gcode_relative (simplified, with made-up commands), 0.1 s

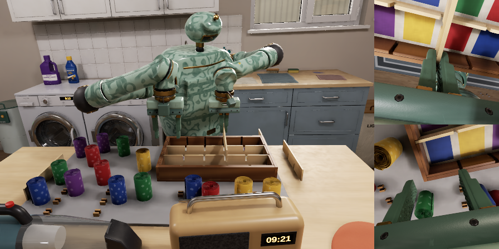R 364 -407 163, 1 -2 -100, 70 72 -1, 60. L 384 -162 114, -2 1 -100, -69 -72 0, 4. Base. Camera 1014 -837 504, -73 58 -37, 63 77 -4

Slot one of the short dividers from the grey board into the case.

T2 G91 G1 X0.1 Y-0.4 Z-1.0 A0.3 B0.1 C0.0 S0.3
